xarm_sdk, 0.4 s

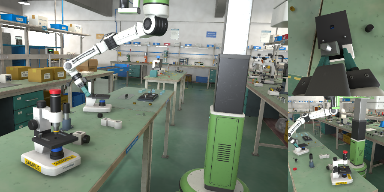R 815 -154 118, -55 -18 -82, -30 95 -1, 43. Base. Camera 41 1289 422, 25 -95 -19, -96 -26 5
arm.set_servo_cartesian([814.8, -154.0, 117.7, -179.6, -35.2, -162.9])
arm.set_gripper_position(391)
base.move(0.0, 0.0, 0.0)

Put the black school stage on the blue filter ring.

arm.set_servo_cartesian([815.0, -154.1, 117.3, -179.6, -35.2, -163.0])
arm.set_gripper_position(506)
